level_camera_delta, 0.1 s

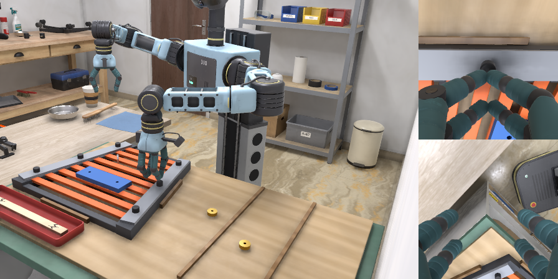R -391 389 1452, 0 100 0, 97 0 26, 60, tips 19 -38 131, 19 38 131, -19 37 131, -19 -38 131. L -139 504 958, 0 100 -1, -30 -1 -95, 0, tips 19 5 130, 19 -8 131, -19 -7 130, -19 7 130. Base. Camera 587, 2 38 93, 100 -4 0

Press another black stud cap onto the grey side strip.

R500500500t500500500i500500501m500500500r500500500 L501510501501500500500t500499500i500503499m500503499r500497499 B500500500
